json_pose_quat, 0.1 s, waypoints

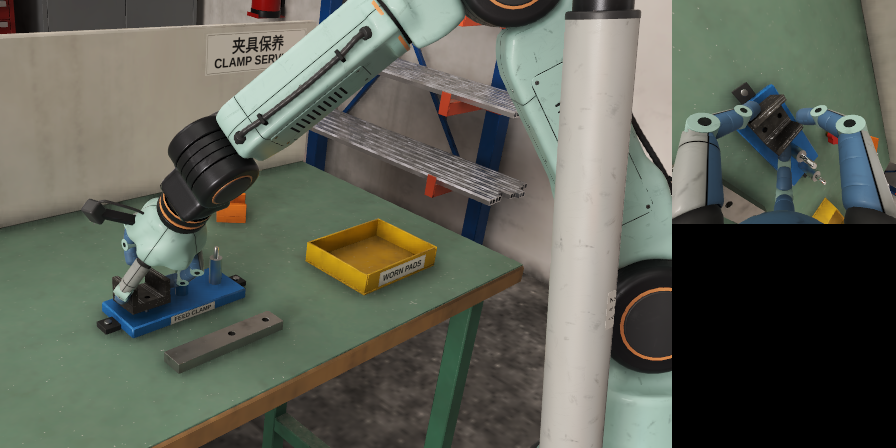R 448 340 63, 58 4 -81, 46 -84 29, 51, tips 0 -39 147, 21 12 144, -32 19 147. Base. Camera -306 719 536, 66 -63 -42, -65 -75 11
{"arm": {"position": [0.448, 0.340, 0.063], "rotation": [0.069, 0.912, 0.274, 0.299], "gripper": 0.051, "thumb": [0.000, -0.039, 0.147], "index": [0.021, 0.012, 0.144], "middle": [-0.032, 0.019, 0.147]}, "base": [0.000, 0.000, 0.000]}

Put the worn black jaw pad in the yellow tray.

{"arm": {"position": [0.441, 0.332, 0.098], "rotation": [0.068, 0.911, 0.275, 0.299], "gripper": 0.029, "thumb": [0.000, -0.020, 0.142], "index": [0.013, 0.008, 0.141], "middle": [-0.013, 0.002, 0.139]}}
